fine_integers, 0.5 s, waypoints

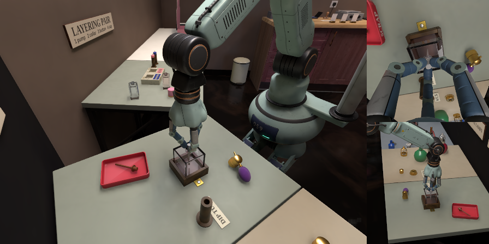R 502 66 113, -3 2 -100, -73 68 4, 8, tips 0 -11 146, 10 6 147, -11 7 146. Base. Camera 717 380 473, -43 -68 -59, -85 53 0
50201,6560,11274,12450,-28599,-480,771,0,-1055,14606,1047,628,14651,-1100,656,14627,0,0,0

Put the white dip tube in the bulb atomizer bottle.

49362,7160,13152,11977,-28715,-130,5945,0,-4120,14616,3640,2096,14655,-3689,2167,14627,0,-24,0
